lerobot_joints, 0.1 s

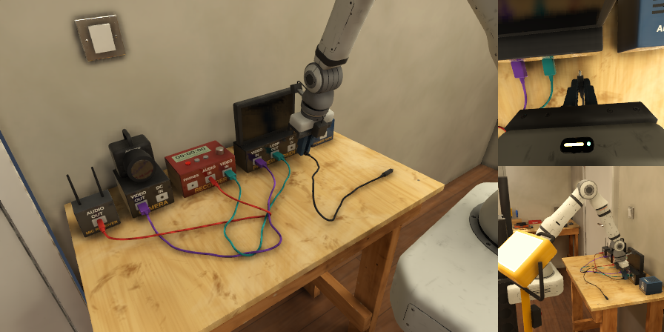R joints 7 38 118 2 9 -3, 574 -60 49, 25 -2 -97, -10 -99 0, 10. Torso joints 547. Base. Camera 36 528 500, 68 -50 -53, -62 -78 -6
{"j1.pos": 6.8, "j2.pos": 38.1, "j3.pos": 117.9, "j4.pos": 1.9, "j5.pos": 9.3, "j6.pos": -2.6, "grip.pos": 9, "t1.pos": 546.9, "forward.pos": 0.0, "left.pos": 0.0, "turn_left.pos": 0.0}

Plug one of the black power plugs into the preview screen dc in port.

{"j1.pos": 6.7, "j2.pos": 40.4, "j3.pos": 115.5, "j4.pos": 1.8, "j5.pos": 9.2, "j6.pos": -2.5, "grip.pos": 0, "t1.pos": 547.0, "forward.pos": 0.2, "left.pos": 0.0, "turn_left.pos": 0.0}
